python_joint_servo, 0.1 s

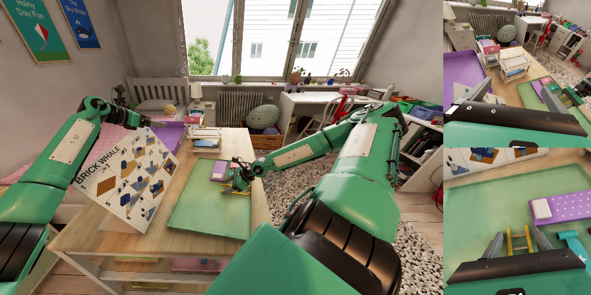R joints 5 102 -44 123 -77 7 -28, 446 -421 22, 57 41 -71, 58 -81 1, 64. L joints 83 -16 -45 38 -94 63 -43, 732 -276 320, 10 -88 -47, -99 -12 1, 110. Torso joints 509. Base. Head -45 34. Camera 106 -55 581, 59 -59 -55, -71 -71 0
right.servo_j([0.094, 1.781, -0.774, 2.145, -1.342, 0.122, -0.481])
right.gripper.move(0.064)
left.servo_j([1.442, -0.276, -0.781, 0.671, -1.636, 1.101, -0.743])
left.gripper.move(0.110)
torso.move(0.509)
base.move(0.000, 0.000, 0.000)
head.move(-0.785, 0.592)

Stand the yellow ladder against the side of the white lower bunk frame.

right.servo_j([0.072, 1.780, -0.757, 2.143, -1.364, 0.117, -0.460])
head.move(-0.784, 0.592)
